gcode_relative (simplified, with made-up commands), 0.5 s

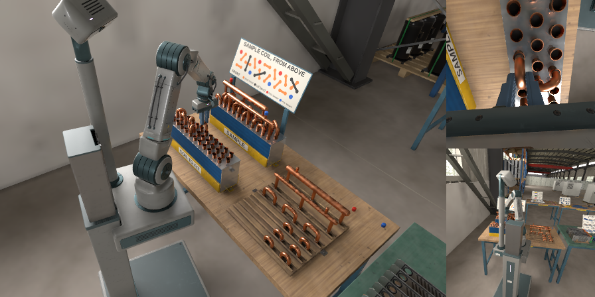R 396 293 211, -1 -1 -100, -98 -19 1, 15. Base. Camera -142 -850 1097, 38 67 -64, 89 -45 6

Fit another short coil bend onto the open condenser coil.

G91 G1 X0.9 Y1.0 Z-20.0 A0.0 B0.0 C0.0 S0.0
